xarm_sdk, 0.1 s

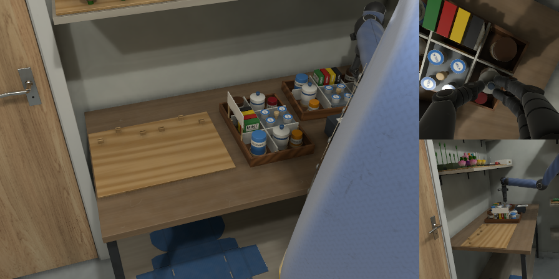R 445 -1047 107, -2 -5 -100, -37 -93 6, 16, tips 0 -20 176, 15 19 178, -15 19 178. Base. Camera 2 521 1021, 48 -62 -63, -80 -60 -2
arm.set_servo_cartesian([445.2, -1046.8, 107.3, 176.8, -0.3, -21.6])
arm.set_gripper_position(92)
arm.move_thumb(0.0, -20.3, 176.4)
arm.move_index(15.2, 18.7, 177.6)
arm.move_middle(-15.2, 18.6, 177.9)
base.move(0.0, 0.0, 0.0)

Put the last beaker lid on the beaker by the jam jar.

arm.set_servo_cartesian([445.4, -1047.0, 115.0, 176.3, -0.4, -21.6])
arm.set_gripper_position(93)
arm.move_thumb(0.0, -20.4, 176.4)
arm.move_middle(-15.2, 18.4, 177.9)
base.move(-0.2, -0.1, 0.0)
